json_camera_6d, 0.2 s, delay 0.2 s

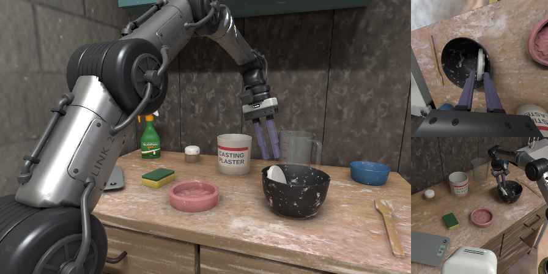R 168 44 672, 24 97 3, -79 17 58, 19. Camera 1161, 0 -98 -20
{"arm": {"position": [0.168, 0.044, 0.672], "rotation": [-0.560, 0.165, -0.812, -0.794, 0.173, 0.583], "gripper": 0.019}}

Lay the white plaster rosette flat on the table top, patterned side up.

{"arm": {"position": [0.167, 0.048, 0.673], "rotation": [-0.554, 0.164, -0.816, -0.794, 0.192, 0.577], "gripper": 0.019}}
